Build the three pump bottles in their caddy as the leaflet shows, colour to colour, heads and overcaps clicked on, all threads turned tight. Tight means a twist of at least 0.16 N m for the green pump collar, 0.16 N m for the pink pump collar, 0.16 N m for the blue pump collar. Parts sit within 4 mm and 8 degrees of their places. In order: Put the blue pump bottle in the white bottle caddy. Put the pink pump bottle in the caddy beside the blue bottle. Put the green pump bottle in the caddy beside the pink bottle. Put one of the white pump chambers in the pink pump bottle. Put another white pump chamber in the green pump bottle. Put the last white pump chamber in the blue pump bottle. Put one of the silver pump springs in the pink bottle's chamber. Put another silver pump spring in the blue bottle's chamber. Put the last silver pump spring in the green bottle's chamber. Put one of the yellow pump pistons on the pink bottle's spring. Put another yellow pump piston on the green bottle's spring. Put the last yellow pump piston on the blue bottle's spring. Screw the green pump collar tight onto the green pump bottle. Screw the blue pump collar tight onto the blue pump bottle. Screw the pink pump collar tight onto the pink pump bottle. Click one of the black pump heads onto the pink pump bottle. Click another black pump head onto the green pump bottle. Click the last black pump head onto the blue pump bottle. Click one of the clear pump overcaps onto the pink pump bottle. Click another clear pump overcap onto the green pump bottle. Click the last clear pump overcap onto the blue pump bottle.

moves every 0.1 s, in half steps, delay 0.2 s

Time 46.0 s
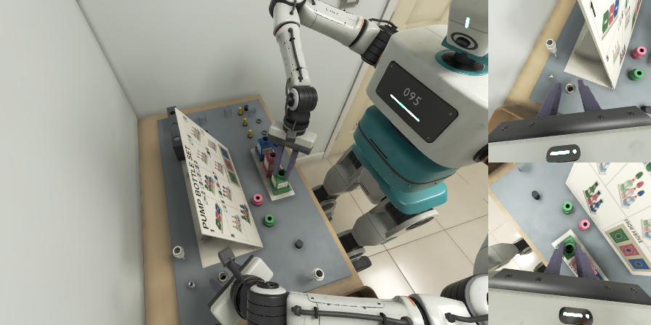C554 R528659354488597477412500547030e529563437 L483659278464587534568500573033e582592254

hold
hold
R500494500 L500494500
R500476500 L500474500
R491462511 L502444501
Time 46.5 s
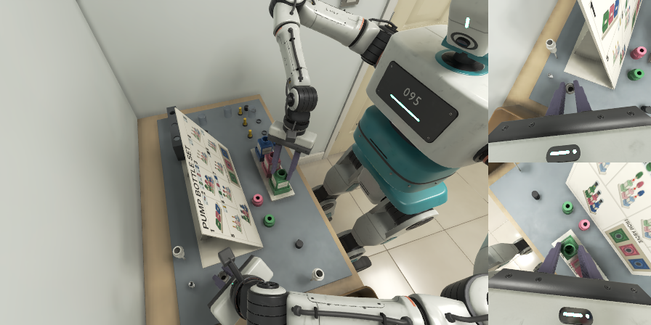C554 R528658354488597477412500547043e529563437 L483658278464587534568500573021e582592254

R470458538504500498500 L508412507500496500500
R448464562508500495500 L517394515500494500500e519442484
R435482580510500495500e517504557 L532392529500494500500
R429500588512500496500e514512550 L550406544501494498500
